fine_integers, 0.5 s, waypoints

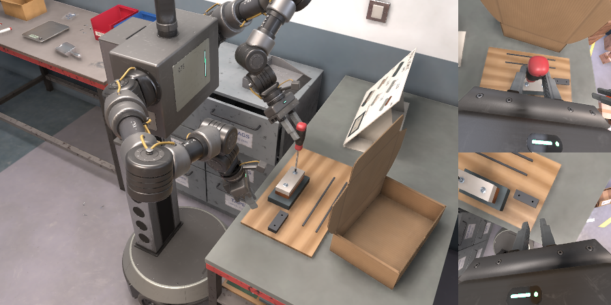R 462 -224 148, 37 22 -90, 53 -85 1, 22. L 501 22 245, 72 -13 -68, -18 -98 1, 32. Base. Camera 813 -1037 1114, -35 66 -66, 88 47 0
46222,-22396,14785,-28429,-8192,-6403,2218,50054,2230,24485,28043,-2513,12119,3221,0,0,0

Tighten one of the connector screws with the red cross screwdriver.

46229,-22371,14790,-28430,-8194,-6404,2218,50081,2235,24195,28044,-2520,12141,1971,5,0,-3
